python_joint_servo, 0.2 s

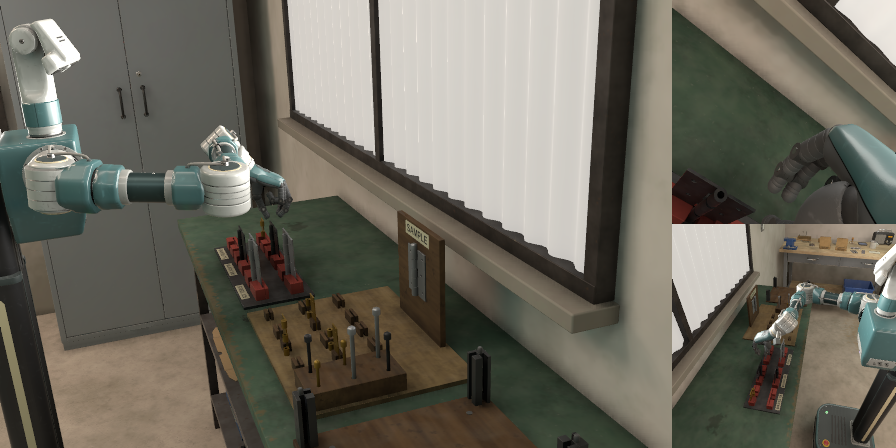R joints 85 22 -86 108 47 -91 85, 543 50 936, 5 -1 -100, 100 -2 5, 17, tips 15 31 125, 24 62 125, 7 63 125, -10 41 66, -22 39 59. Torso joints 632. Base. Camera 187 -1647 1490, 28 90 -33, 95 -31 -6
arm.servo_j([1.491, 0.392, -1.500, 1.889, 0.815, -1.588, 1.477])
arm.gripper.move(0.017)
arm.move_thumb(0.015, 0.031, 0.125)
arm.move_index(0.024, 0.062, 0.125)
arm.move_middle(0.007, 0.063, 0.125)
arm.move_ring(-0.010, 0.041, 0.066)
arm.move_little(-0.022, 0.039, 0.059)
torso.move(0.632)
base.move(0.000, 0.000, 0.000)

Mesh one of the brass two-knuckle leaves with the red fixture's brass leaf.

arm.servo_j([1.486, 0.556, -1.468, 1.978, 0.851, -1.557, 1.395])
arm.move_index(0.024, 0.063, 0.125)
arm.move_ring(-0.010, 0.040, 0.066)
arm.move_little(-0.022, 0.039, 0.060)
